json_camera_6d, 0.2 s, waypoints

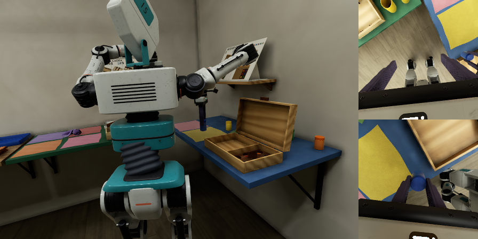R 149 19 1154, 7 97 23, -34 24 -91, 41. L -157 -203 1202, 8 97 23, 100 -8 -1, 128. Base. Camera 1234, -8 -97 -23
{"right": {"position": [0.149, 0.019, 1.154], "rotation": [0.938, 0.010, -0.346, -0.338, 0.242, -0.909], "gripper": 0.041}, "left": {"position": [-0.157, -0.203, 1.202], "rotation": [-0.009, -0.233, 0.972, 0.997, -0.075, -0.009], "gripper": 0.128}, "base": [0.000, 0.000, 0.000]}

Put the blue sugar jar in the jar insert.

{"right": {"position": [0.149, 0.019, 1.154], "rotation": [0.938, 0.010, -0.346, -0.338, 0.242, -0.909], "gripper": 0.001}, "left": {"position": [-0.157, -0.203, 1.202], "rotation": [-0.009, -0.233, 0.972, 0.997, -0.075, -0.009], "gripper": 0.128}, "base": [0.000, 0.000, -0.020]}
